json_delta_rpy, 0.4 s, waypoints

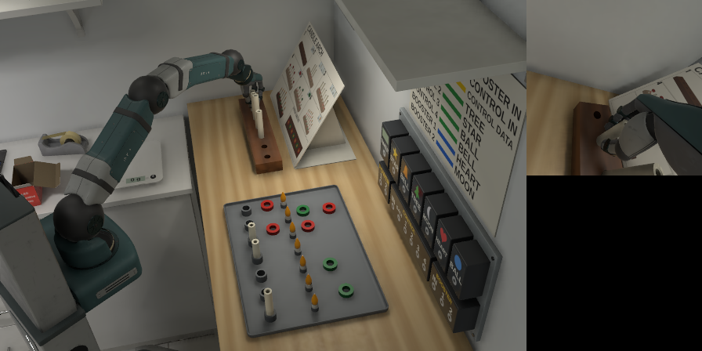R 791 210 72, 0 0 -100, 97 26 0, 13, tips 15 31 124, 24 60 125, 6 59 125. Base. Camera -260 -1078 1131, 49 59 -64, 73 -68 -7

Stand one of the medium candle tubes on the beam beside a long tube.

{"arm": {"rotation": {"roll": -0.1, "pitch": -0.1, "yaw": -0.1}, "grip": 0.21, "thumb": {"thumb_x": 0.1, "thumb_y": -3.1, "thumb_z": 0.1}, "index": {"index_x": 0.0, "index_y": 4.1, "index_z": 0.0}, "middle": {"middle_x": 0.0, "middle_y": 4.0, "middle_z": 0.0}}, "base": {"forward": -1.1, "left": 0.0, "turn_left": 0.0}}
